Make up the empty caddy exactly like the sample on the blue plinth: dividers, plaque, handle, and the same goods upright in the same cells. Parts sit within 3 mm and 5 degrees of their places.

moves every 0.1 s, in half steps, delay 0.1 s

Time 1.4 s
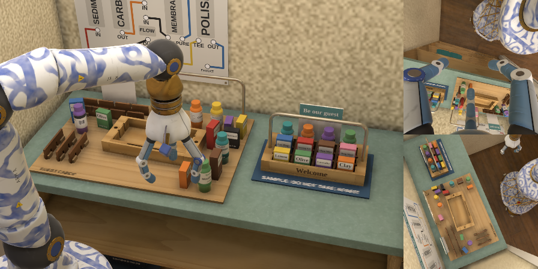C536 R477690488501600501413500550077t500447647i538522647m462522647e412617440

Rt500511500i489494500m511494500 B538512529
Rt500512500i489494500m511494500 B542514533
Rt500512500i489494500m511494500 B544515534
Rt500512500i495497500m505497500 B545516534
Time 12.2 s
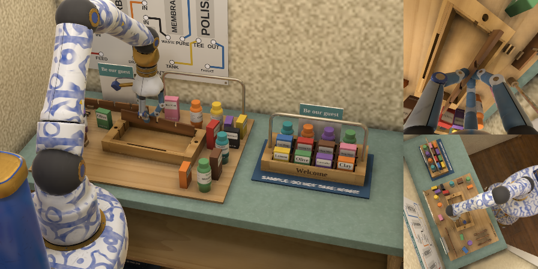C536 R451747620495600500532502595001t500488646i505504645m495504644e425640558

R500502500
R500502500500498500500
R500502500
R501502502
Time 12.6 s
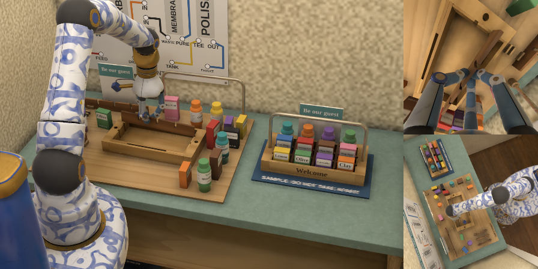C536 R451748620495600500531502595001t500488646i505504645m495504644e425640559

R501502502500498500500
R500504500
R502504499500502497500
R502506499
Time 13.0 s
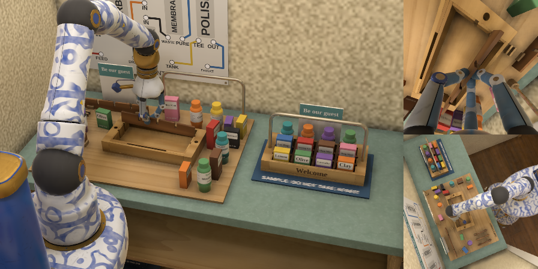C536 R451748620495600500530502595001t500488646i505504645m495504644e425641559

R500506497499500496500
R499506498
R500504500497500497500
R501502502499502498500
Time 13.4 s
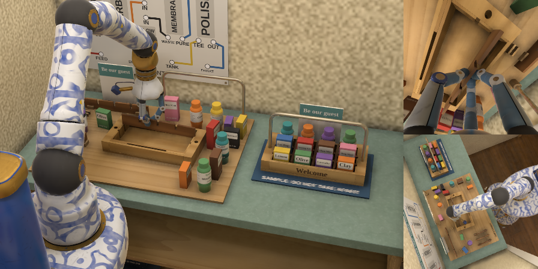C536 R451750620497600500531501595001t500488646i505504645m495504644e424641560

R501502502
R501502502500502500500
R500500503499502498500
R500500503
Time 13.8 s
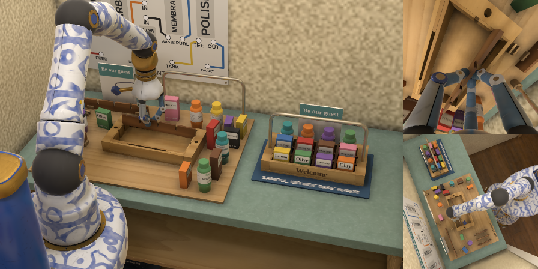C536 R451751620498600499532502595001t500488646i505504645m495504644e424642561

R500502500502502499500
R500502500500500497500
R497502500
hold
